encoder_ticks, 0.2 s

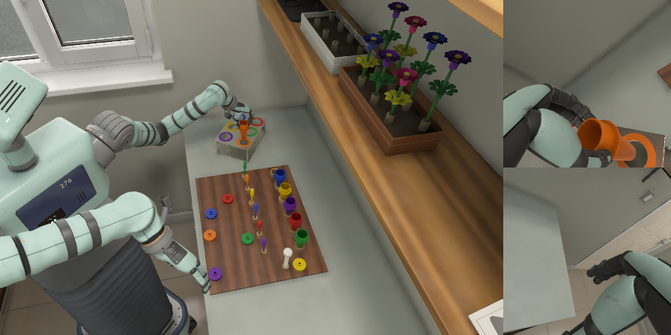R joints 126 34 -99 95 -115 79 -114, 481 38 364, 0 0 -100, 100 0 0, 81, tips 13 -10 103, 18 89 104, 3 90 105. L joints -17 40 64 106 68 -111 53, 168 709 181, 1 0 -100, -46 -89 0, 31, tips 13 -17 104, 18 -60 105, 4 -61 105. Torso joints 339. Base. Camera 782 -174 1096, -37 57 -74, 83 55 1
3482,2439,923,3129,739,2952,755,81,13,-10,103,18,89,104,3,90,105,1853,2504,2772,3249,2820,788,2652,31,13,-17,104,18,-60,105,4,-61,105,339,0,0,2048

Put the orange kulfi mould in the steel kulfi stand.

3482,2440,923,3129,738,2952,756,81,13,-10,103,18,89,104,3,90,105,1854,2498,2768,3248,2810,795,2646,17,14,-28,102,18,-52,103,4,-58,104,339,0,0,2048
